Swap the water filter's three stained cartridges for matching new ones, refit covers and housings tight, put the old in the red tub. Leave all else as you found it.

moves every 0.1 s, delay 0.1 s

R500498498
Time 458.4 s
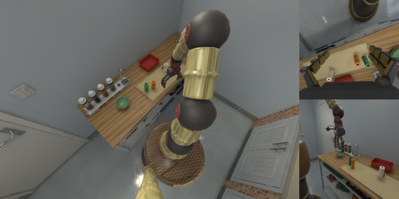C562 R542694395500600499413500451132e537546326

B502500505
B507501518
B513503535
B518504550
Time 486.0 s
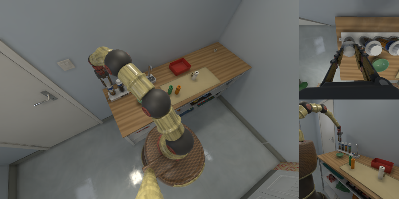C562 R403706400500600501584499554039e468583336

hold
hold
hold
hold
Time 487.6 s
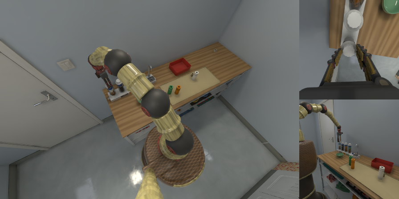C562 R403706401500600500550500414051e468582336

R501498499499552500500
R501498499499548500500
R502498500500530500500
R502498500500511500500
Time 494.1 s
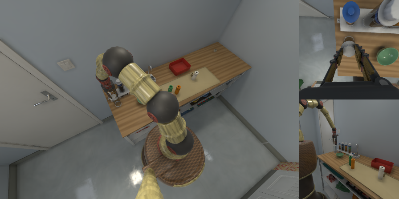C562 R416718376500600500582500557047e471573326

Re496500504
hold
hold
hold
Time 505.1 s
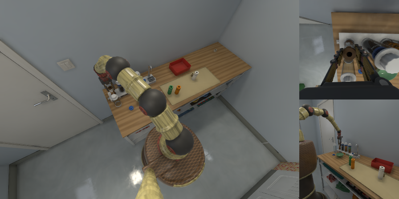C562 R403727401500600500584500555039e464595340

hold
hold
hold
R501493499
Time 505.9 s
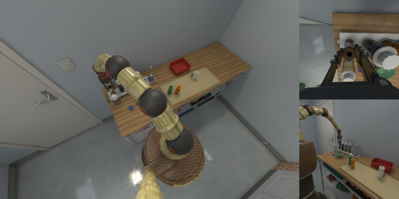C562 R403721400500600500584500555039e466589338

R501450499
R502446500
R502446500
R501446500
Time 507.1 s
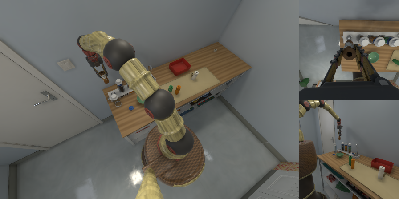C562 R403674401500600500584500555039e473568330

hold
hold
B500496500
B500488500
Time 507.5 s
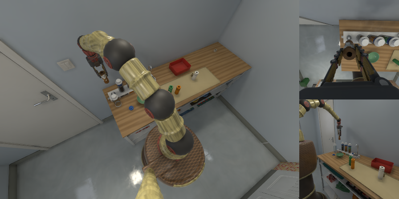C562 R403674401501600500584499555039e474568331

B500479500
R505497502500500501500 B499471500
B499464500
B499456500
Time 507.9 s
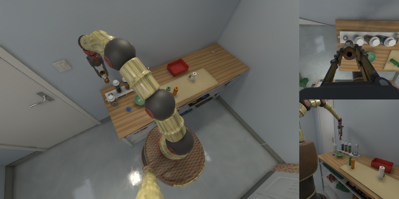C562 R404674401500600500584500555039e475567331

B500449500
B499444500
B499440500
B499436499
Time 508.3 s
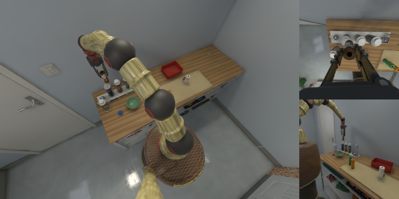C562 R403674401500600500584500555039e474568331

B499432499
B499430500
B499430500
B499430500
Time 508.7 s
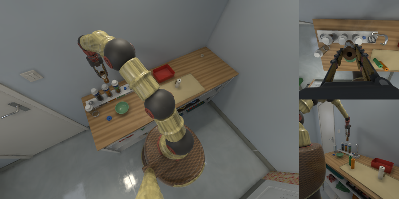C562 R403674401500600500584500555039e473568330

B499432500
B499434500
B498438499
B499442499
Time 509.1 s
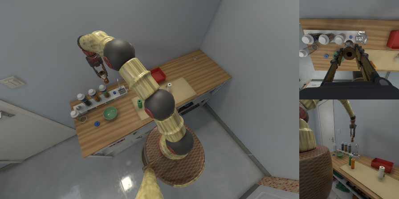C562 R402674400500600500584500555039e473568330

B499447500
B499453500
B499461500
B500468500
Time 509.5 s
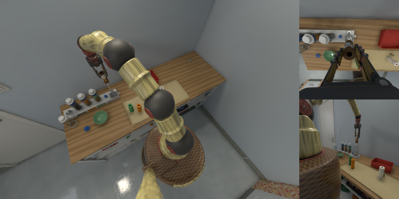C562 R402674400500600500584500555039e472568329

B500476500
B500484500
hold
hold
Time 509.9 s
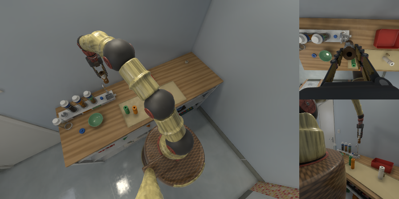C562 R402674400500600500584500555039e472568329

hold
hold
hold
hold
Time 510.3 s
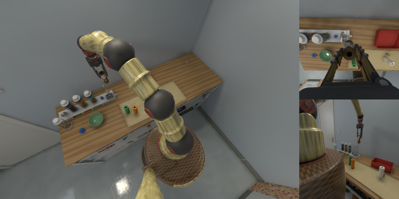C562 R403674401500600501584499555039e474568330

R507499501
R511502503500502500500
R519506507500503500500
R528508512500504500500
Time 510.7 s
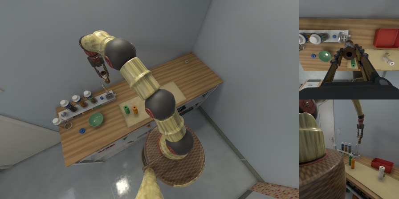C562 R407676403500600500585500553039e475567331

R538512516500506500500
R544515519500508500500
R547518520500508500500
R548517520501508500500
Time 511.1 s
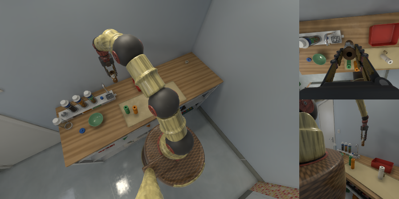C562 R424683411500600500590500543039e483567336

R548518520501508499500
R547517520500509499500
R548518520500509500500
R548517520501508500500
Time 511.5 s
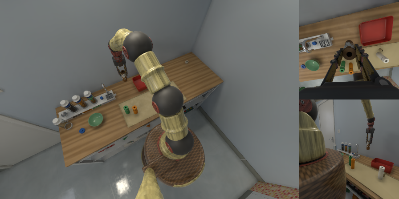C562 R444692420500600500595500531039e491568342

R548516520501508500500
R549517519500509499500
R549518519500509499500
R548517520500509500500
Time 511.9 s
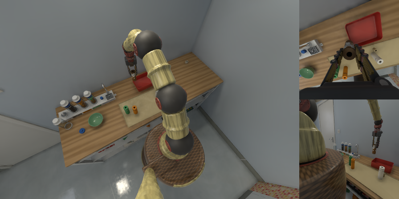C562 R464701429500600500598500519039e499572349

R547516520501509500500
R548517519501508500500
R547517519501508499500
R545516518500508499500
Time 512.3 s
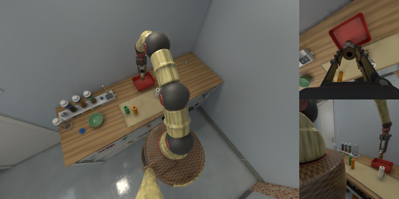C562 R484709438500600500600500506039e509577356

R539513515500507500500
R531510512501506500500
R521506507
R512503503501502499500
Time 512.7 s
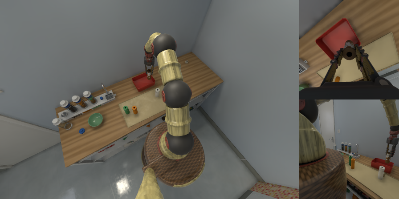C562 R498715443500600500600500497039e515582360

R504499501
hold
hold
R500498498
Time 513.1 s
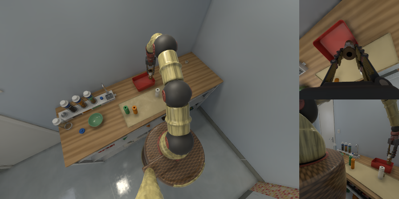C562 R500715444501600501600499496039e516583360

hold
hold
R499497498
R498497497
hold
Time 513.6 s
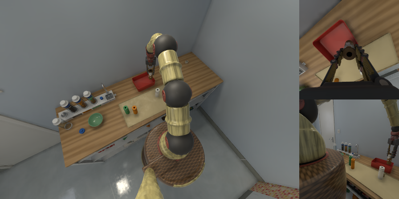C562 R499715444500600501600500496039e516583360

hold
R499498498
hold
R499500499
R497505499
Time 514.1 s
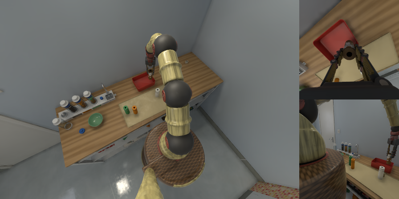C562 R499715444501600501600499496039e516583360

R495514500
R495525500
R496534499
R498537499
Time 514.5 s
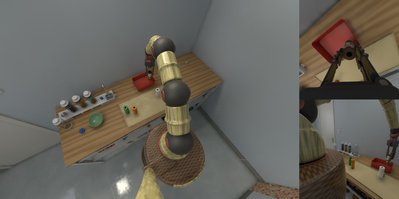C562 R497724445501600500600499496039e514591364

R500532498
R501521498
R500509498501500500519
R500501498
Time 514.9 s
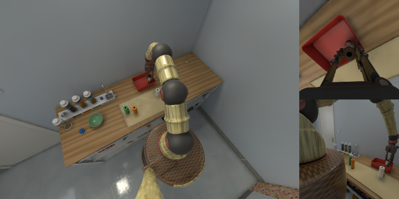C562 R497737444501600500600499496039e513598366

R500500498500500500500
hold
hold
hold
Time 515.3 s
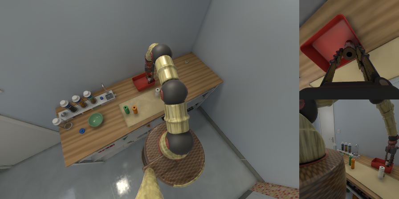C562 R497738445501600500600499496050e513598367

hold
hold
hold
hold
R499494498500500500506
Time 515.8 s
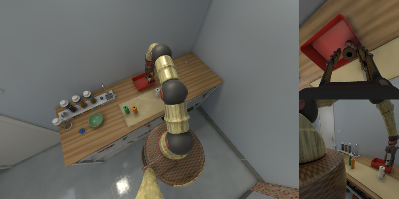C562 R497738445501600500600499496058e513598367

R499488498
R500478499
R500471499
R500469498
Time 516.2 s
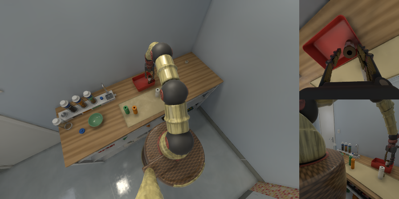C562 R497732444500600501600500496064e514593364

R501472494
R505476485
R510479476500501500500
R516485465
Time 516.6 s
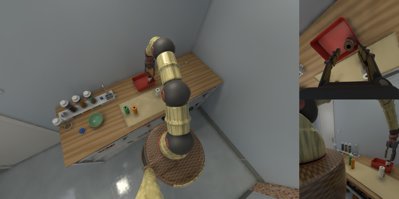C562 R499721440500600501600500496064e516582359

R520492456499502500500
R521500452499502500500
R520505453500502500500
R519507454499502500500
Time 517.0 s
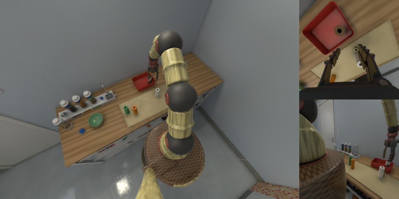C562 R507719423500600501600500493064e520571351

R518505456499502499500
R516503462499502499500
R512501469
R508500479500501500500
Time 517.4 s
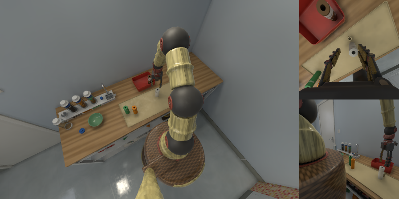C562 R515722406500600501600500490064e523566345

R505499486
hold
R500498498
hold
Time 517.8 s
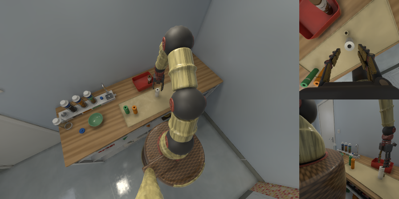C562 R517722401500600501599500490064e524565344

hold
R500502500
R501506502
R502514502
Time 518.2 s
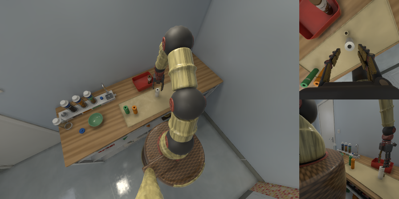C562 R517723401500600501599500490064e524566345

R501521502
R501525500
R500524499
R500517498
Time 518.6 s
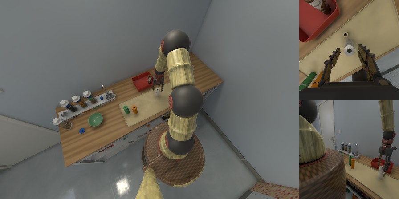C562 R517733402500600500599500490064e524574350

R500509498
R500503499
hold
hold
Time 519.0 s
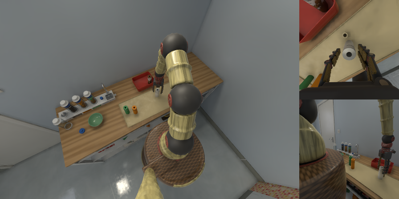C562 R517737402500600500599500490064e524576352

R500498499500500500460
R500498499500500500460
R500498499500500500460
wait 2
R499498498500500500460
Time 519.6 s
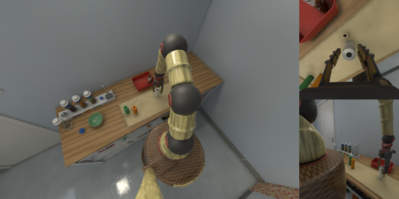C562 R517737403500600500599500490055e524576352

R499498498500500500460
R500498499500500500460
R500499499500500500460
hold
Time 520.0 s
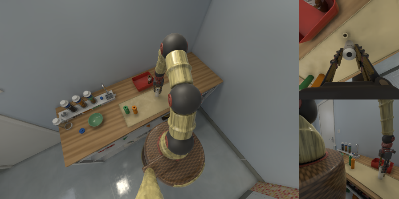C562 R517737403500600500599500490039e524576352

hold
hold
hold
hold
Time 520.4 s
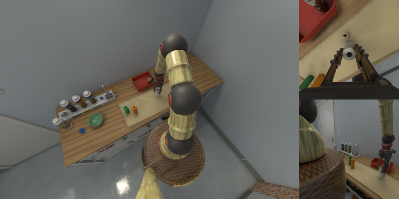C562 R517737403500600500599500490039e523576352

R500493499
R500486498
R500473499
R500462498
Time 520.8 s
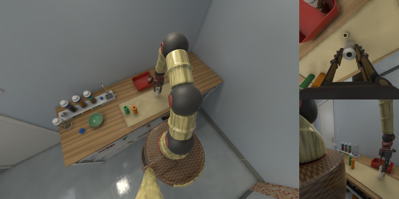C562 R517732402500600500599500490039e524572348

R499451499
R499446498
R500449499
R500458499
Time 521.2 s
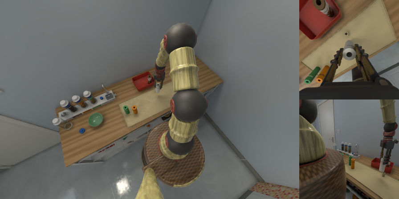C562 R517711403500600501599500490039e525558338

R500471499
R499481500
hold
R500496499
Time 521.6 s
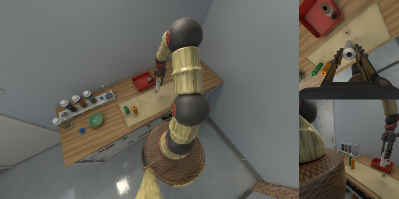C562 R517702403500600500599500490039e525554334

hold
hold
R500498499
B500505500
B500514500
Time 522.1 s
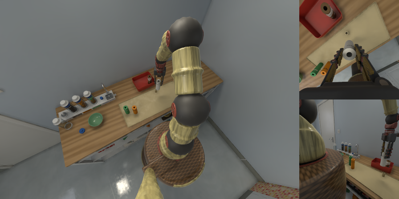C562 R517702403500600500599500490039e525554333

B500523500
B500532500
B500541501
B500549501
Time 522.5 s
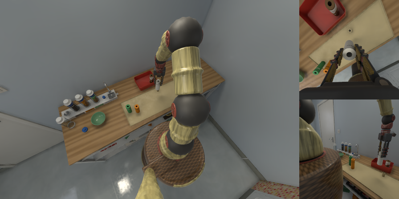C562 R516702402500600500599500490039e521554331

B500555500
B500559500
B500563501
B500566501
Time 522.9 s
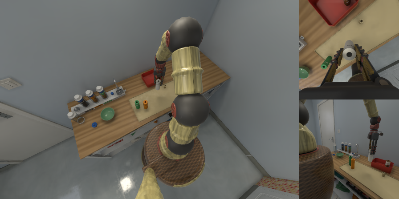C562 R517702402500600500599500490039e522554332

B499567501
B499566501
B500563500
B500560500
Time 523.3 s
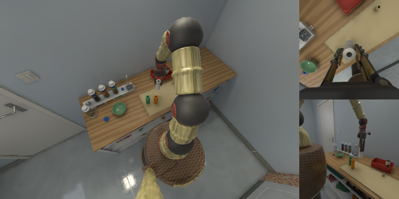C562 R517702403500600500599500490039e523554333

B500555501
B500549501
B500542500
B500533500
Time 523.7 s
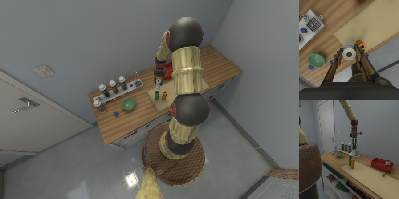C562 R518702403501600500599499490039e525554333

B500524500
B500515500
hold
hold
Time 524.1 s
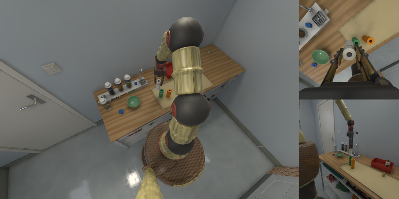C562 R518702403501600500599499490039e527554335

B500500500
R495499499500499500500
R487500498500498500500
R477501497500496500500
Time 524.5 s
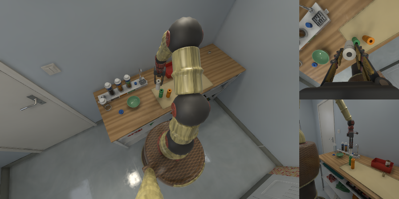C562 R515703403500600500600500491039e524554334

R468501497501493500500
R459501497501491500500
R451500495500490500500
R447499493500489500500
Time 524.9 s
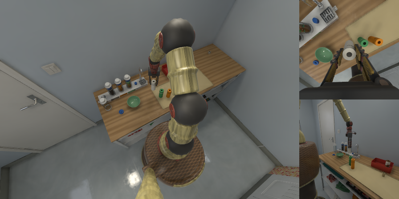C562 R501704402501600501600499502039e516556334

R446497492500489501500
R446495491500490501500
R447494490500490501500
R447494489500489501500
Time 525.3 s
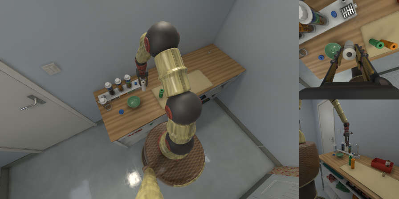C562 R478703399501600501598498518039e504557332

R447493489500489501500
R448493489500490501500
R448492489500491501500
R448492489499491501500
